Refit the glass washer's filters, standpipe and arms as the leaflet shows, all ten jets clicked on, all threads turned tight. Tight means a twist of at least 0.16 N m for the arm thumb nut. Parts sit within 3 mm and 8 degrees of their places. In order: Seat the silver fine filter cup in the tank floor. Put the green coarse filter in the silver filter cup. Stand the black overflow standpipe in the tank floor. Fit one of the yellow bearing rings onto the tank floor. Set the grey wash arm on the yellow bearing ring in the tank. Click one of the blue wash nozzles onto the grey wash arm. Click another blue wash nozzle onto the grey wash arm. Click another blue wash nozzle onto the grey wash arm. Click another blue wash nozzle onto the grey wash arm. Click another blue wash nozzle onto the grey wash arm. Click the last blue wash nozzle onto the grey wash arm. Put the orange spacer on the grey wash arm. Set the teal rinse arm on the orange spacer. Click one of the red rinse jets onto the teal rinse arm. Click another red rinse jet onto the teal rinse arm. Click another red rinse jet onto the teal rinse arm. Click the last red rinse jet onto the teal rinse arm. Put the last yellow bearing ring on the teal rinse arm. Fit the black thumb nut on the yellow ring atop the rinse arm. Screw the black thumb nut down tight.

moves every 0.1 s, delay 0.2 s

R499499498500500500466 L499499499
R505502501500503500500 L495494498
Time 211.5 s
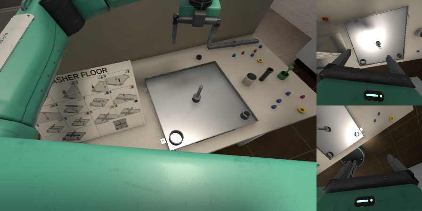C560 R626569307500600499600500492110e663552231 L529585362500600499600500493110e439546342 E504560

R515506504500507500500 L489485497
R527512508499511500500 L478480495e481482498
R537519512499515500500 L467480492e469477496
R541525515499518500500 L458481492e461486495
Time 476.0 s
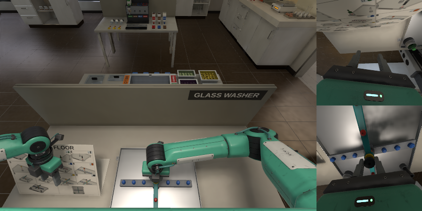C548 R498684299499600491600500493033e591617310 L394660290490594466595499470053e341565251 E500548

R501499498499553496500e501523478
R501499497500553496500
R500500498500553496500
R500500498499553496500
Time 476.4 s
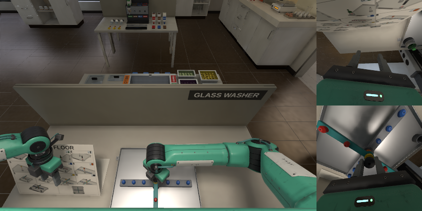C548 R498684299499600491567493426033e591625303 L394660290490594466595499470053e340565251 E500548

R500500498499553496500e495523473
R500499499500553495500
R500499499500553495500e496511486
R500500499500553496500e499501499
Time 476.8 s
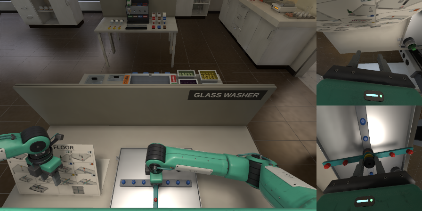C548 R498684299499600490494490401033e591635292 L394659290490594466595499470053e340565251 E500548

R500499500500553496500e500497504
R500499500500553496500e499498503
R500499500500552495500e499500500
R500499501500552495500e498502498
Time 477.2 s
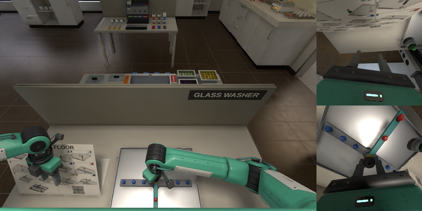C548 R498684299499600490417494444033e590637290 L394660290490594466595499470053e340565251 E500548

R501499501500553495500e499500500
R501499501501553496500e500500501
R501499501501552495500e500498503
R502499501500552495500e499499502
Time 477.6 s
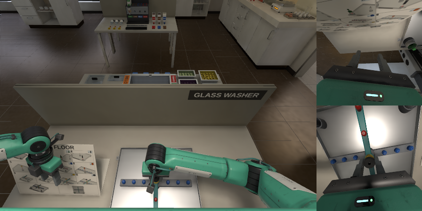C548 R498685299499600490401500511033e590638289 L394660290490594466595499470053e341565252 E500548

R502499501500553495500e499501499
R502500501500553495500
R502500501500549496500
R503499500500530497500
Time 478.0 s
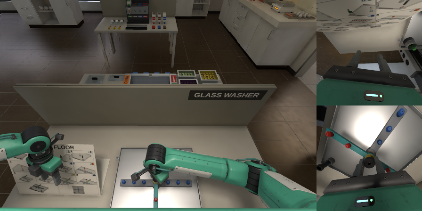C548 R498684299499600491439507579033e590638289 L394660290490594466595499470053e341565252 E500548

R503499500500510499500
hold
hold
R503500500501500499511
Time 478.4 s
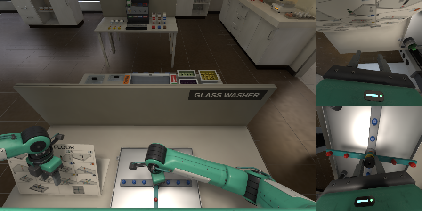C548 R498684299499600490472509596033e588643282 L394660290490594466595499470053e341565252 E500548

hold
hold
R501499499500499500500
R500499499500496500500
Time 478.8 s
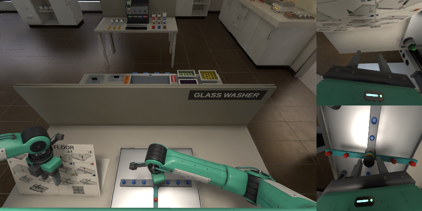C548 R498685299499600491473509596044e588643282 L394660290490594466595499470053e341565252 E500548

R500499499500477502500e504489517
R501499499500457504500
R502499499500448505500
R501499499501447505500
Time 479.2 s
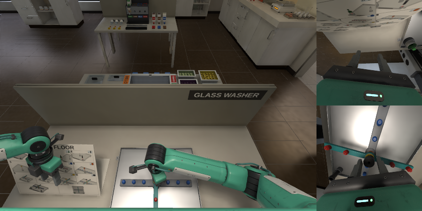C548 R498685299500600491450508586044e589641285 L394660290490594466595499470053e341565252 E500548

R501499499501447505500
R501499499500447505500
R501499499500447505500
R501499499500447505500
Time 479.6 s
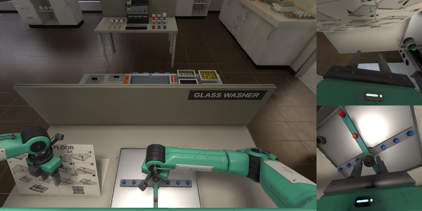C548 R498685299500600491403502523044e591631297 L394660290490594466595499470053e341565251 E500548

R501499499500447505500
R501499499501447505500
R501499499501447505500
R500499499500447505500
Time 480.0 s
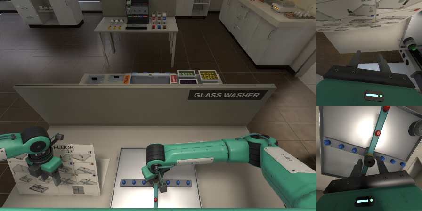C548 R498685299500600491417495445044e591622307 L394660290490594466595499470053e341565251 E500548

R500499499500447505500e493476520
R501499499500447505500
R501499499500448505500
R501499499501448505500
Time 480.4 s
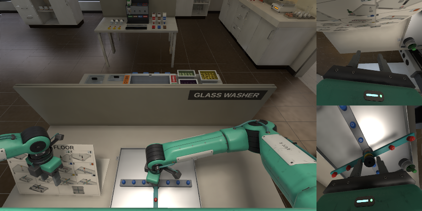C548 R498685299499600491484491402044e589612315 L394660290490594466595499470053e341565251 E500548

R501499499501447505500
R501499498500446505500
R501499498500447504500
R501499499501447505500e487476513
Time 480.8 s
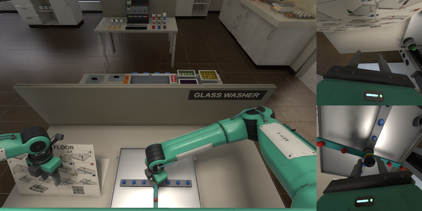C548 R498684299499600491560493421044e586603322 L394660290490594466595499470053e341565251 E500548

R501499499501447505500
R501499499500447505500
R501499499500447504500
R501499500501447505500
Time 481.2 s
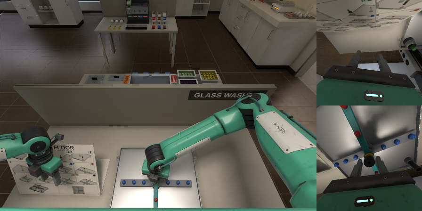C548 R498685299499600491599500490044e581593327 L394660290490594466595499470053e341565251 E500548

R501499499501447505500
R501499499500451504500
R501499498500470502500
R501499499500490501500
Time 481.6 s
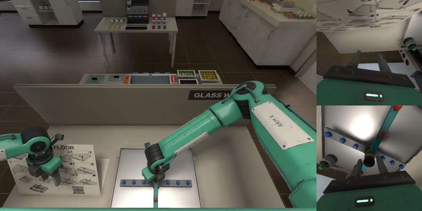C548 R498685299499600491576507564044e575584331 L394660290490594466595499470053e341565251 E500548

hold
R501500499500500500460
R501500499500500500460
R501499499500500500465
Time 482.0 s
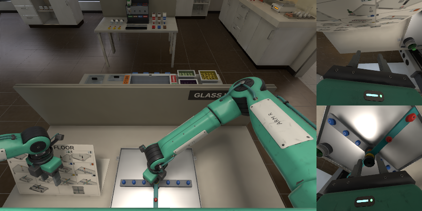C548 R498685299499600490563508577044e573581332 L394660290490594466595499470053e341565251 E500548

hold
R501499499500504500500
R501499499500523498500
R501499499500544496500
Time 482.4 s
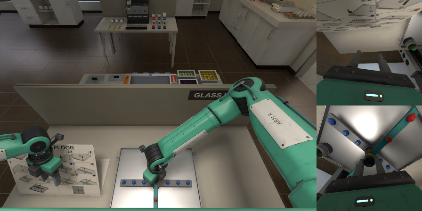C548 R498685299499600490564508577033e573581332 L394660290490594466595499470053e341565251 E500548

R501499499500553495500
R501500499500554495500
R501500499499555495500e510519492
R501500499499555494500
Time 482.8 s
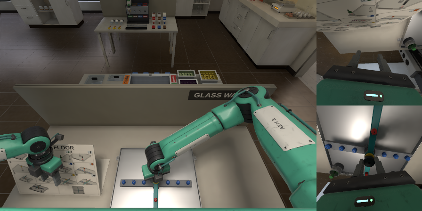C548 R498685299499600491597503522033e578587330 L394660290490594466595499470053e341565251 E500548

R501500499499554494500
R501500499499554494500
R501500499498555494500
R501500499498555494500
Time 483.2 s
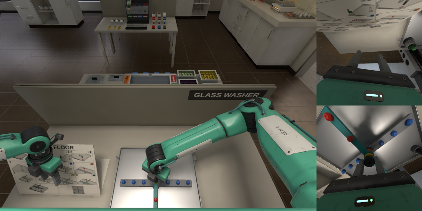C548 R498684299498600492576496435032e585598324 L394659290490594466595499470053e340565251 E500548

R501500499497555494500
R501500499497555495500
R500500499497554495500
R500500499497554496500
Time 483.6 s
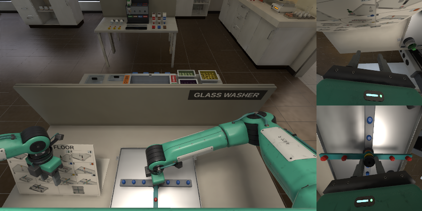C548 R498684299499600493512493401032e588606320 L394659290490594466595499470053e341565251 E500548

R500500499498555496500
R501500500498555496500
R501500500499554496500
R501500500500554495500e501520481
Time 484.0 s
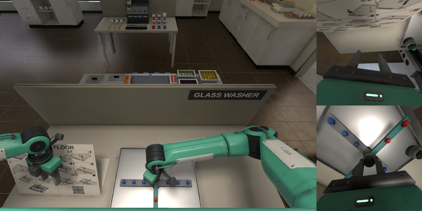C548 R498684299500600491434493425032e590616312 L394659290490594466595499470053e341565251 E500548

R501500500500555495500
R501501500500555495500
R501501500499555494500
R501501500499554494500
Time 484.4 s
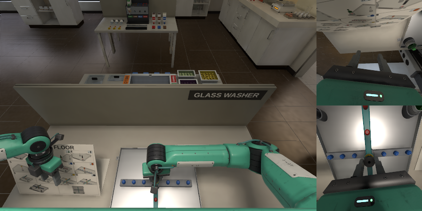C548 R498685299498600491400499509032e592629300 L394660290490594466595499470053e341565252 E500548

R502501500499554493500
R502501500498555493500
R502501499498555493500
R502501499497551494500e488517478
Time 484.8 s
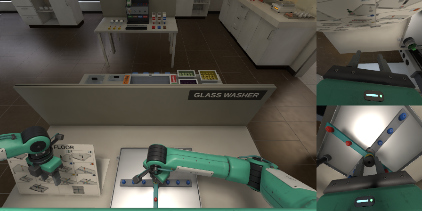C548 R498685299497600492432504573032e591636291 L394660290490594466595499470053e341565252 E500548

R502501499497531496500
R502501499497510497500
hold
hold
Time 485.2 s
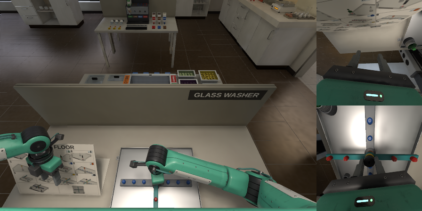C548 R498684299499600493485507599032e588643281 L394660290490594466595499470053e341565252 E500548

R502501499498500500511
hold
R501500499
hold
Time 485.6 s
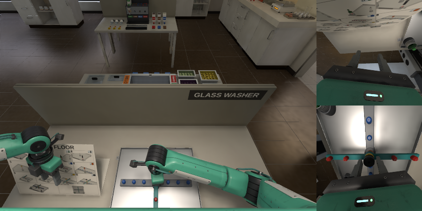C548 R498685299499600493486507599043e588643281 L394660290490594466595499470053e341565252 E500548

R500499498499488501500
R500499498500467503500
R500499499500453504500
R501499499500450504500
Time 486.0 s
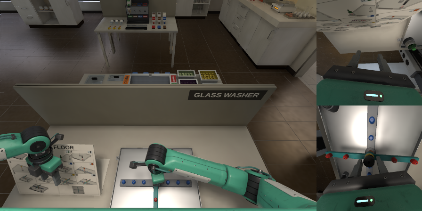C548 R498685299499600491463508593043e589641285 L394660290490594466595499470053e341565252 E500548

R501499499500450505500
R501499499500450505500
R501499499501449505500
R501499499501449505500
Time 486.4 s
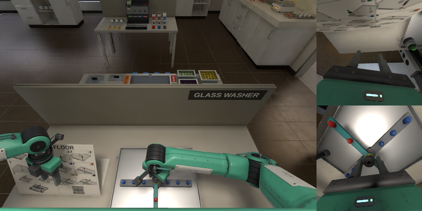C548 R498685299499600490413504549043e591634293 L394660290490594466595499470053e341565251 E500548

R501499499500450505500
R501499499500450504500
R501499499501450504500
R501499499500450505500
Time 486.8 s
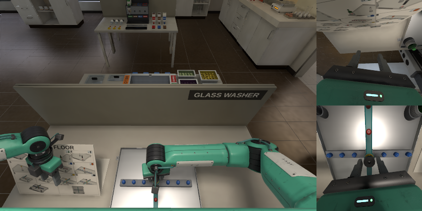C548 R498685299499600491403497474043e592625303 L394660290490594466595499470053e341565251 E500548

R501499499500449505500e496476520
R500499499501449505500
R500499499500450505500
R501499499500450505500
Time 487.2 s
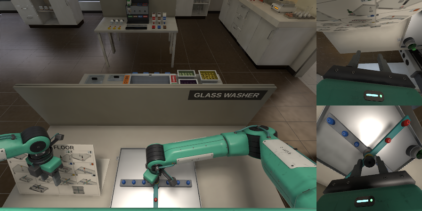C548 R498685299500600491459492409043e589614314 L394660290490594466595499470053e341565251 E500548

R501499499500450505500
R501499498501450505500
R501499499501449504500
R501499499500449504500
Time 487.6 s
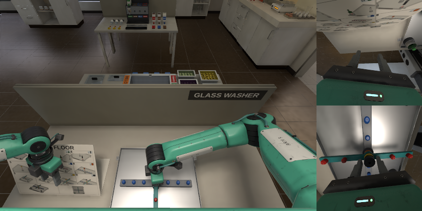C548 R498685299499600491524491403043e588607319 L394660290490594466595499470053e341565251 E500548

R500499499500450505500
R501499499500450505500e488477513
R501499499501449504500
R501499499501449504500
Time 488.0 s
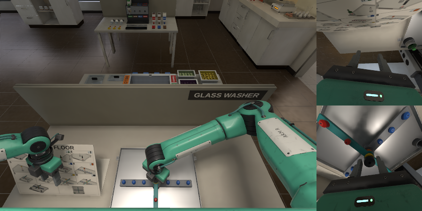C548 R498685299499600491586496448043e584598324 L394660290490594466595499470053e341565251 E500548

R501499498500450505500
R501499499500450505500
R501499499500449504500
R501499499501450504500
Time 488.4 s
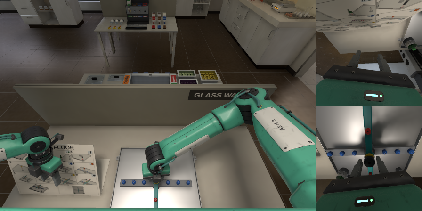C548 R498685299499600491595504532043e577586330 L394660290490594466595499470053e341565251 E500548

R501499499501461504500
R501499499500482502500
R501499499500496500500
hold
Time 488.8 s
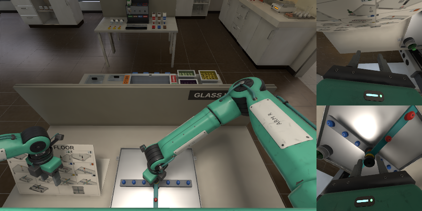C548 R498685299499600491564507576043e573581332 L394660290490594466595499470053e341565251 E500548

R501499499500500500460
R501499499500500500460
R501500499500500500465
hold
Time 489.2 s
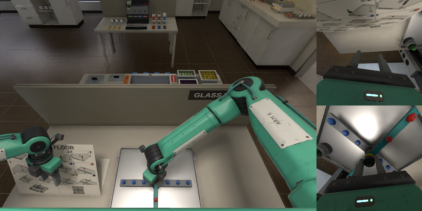C548 R498685299500600491563508577033e572580332 L394660290490594466595499470053e341565251 E500548

R501500499500513499500
R501500499500535497500
R501500499500550496500
R501500499500554495500e512521492
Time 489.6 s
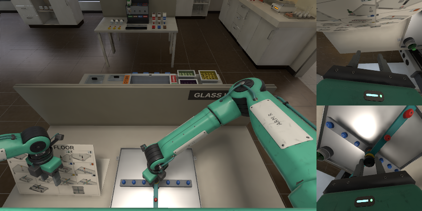C548 R498685299499600491580506559033e575583331 L394660290490594466595499470053e341565251 E500548

R501500499499554495500
R501500499499555495500
R501500499499555494500
R501500499499554494500
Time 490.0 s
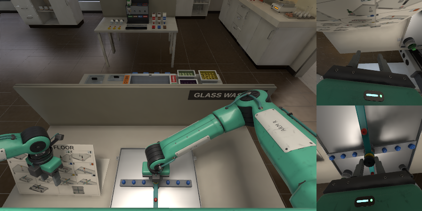C548 R498685299498600491600501491033e579590328 L394660290490594466595499470053e341565251 E500548

R501500499499554494500
R501500499498555493500e505519489
R501500499498555493500
R501500499497555494500
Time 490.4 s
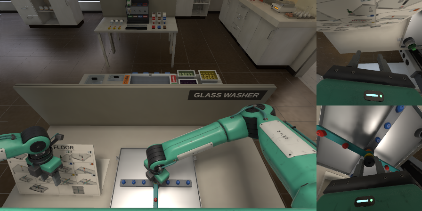C548 R498685299498600492551494414033e586603322 L394660290490594466595499470053e340565251 E500548

R501500499497554495500
R501500499497554495500
R501500499497555495500
R501500499497555496500
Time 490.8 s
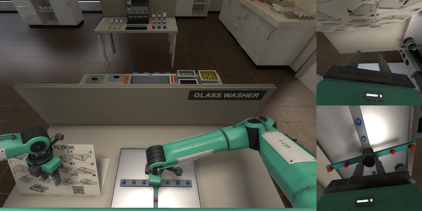C548 R498685299499600493481493402033e589610317 L394660290490594466595499470053e341565252 E500548

R501500499498555496500
R501500499499554496500
R501500500499554495500e501520482
R501500500499555495500
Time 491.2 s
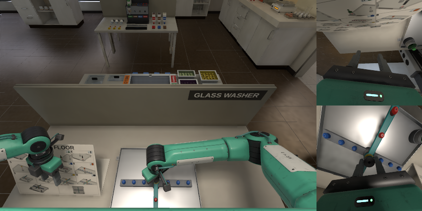C548 R498685299499600491414495449033e591620308 L394660290490594466595499470053e341565252 E500548

R501500500500555494500
R501500500500554494500
R501501500499554494500
R502501499499554494500
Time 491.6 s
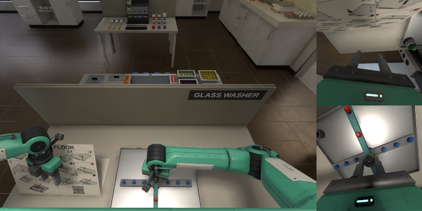C548 R498685299498600491405501530033e592630299 L394660290490594466595499470053e341565252 E500548

R502500499499554493500
R502500499498555493500
R502500499497542494500
R502500499497520497500
